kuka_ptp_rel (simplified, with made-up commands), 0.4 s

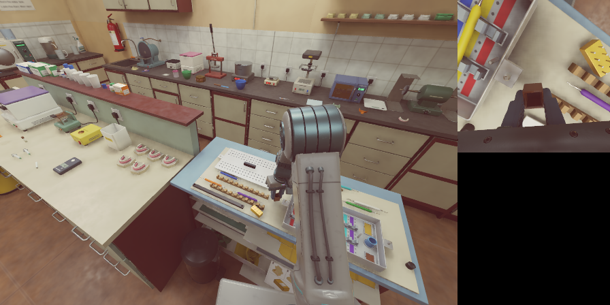R joints -18 35 -17 112 17 36 -30, 531 40 54, 0 0 -100, -34 94 0, 25. Torso joints 553. Base. Camera 8 165 724, 75 14 -64, 18 -98 0

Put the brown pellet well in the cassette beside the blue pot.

PTP_REL {A1 -0.03, A2 -4.35, A3 -1.69, A4 0.94, A5 -1.67, A6 3.26, A7 1.27}
GRIP(0.0)
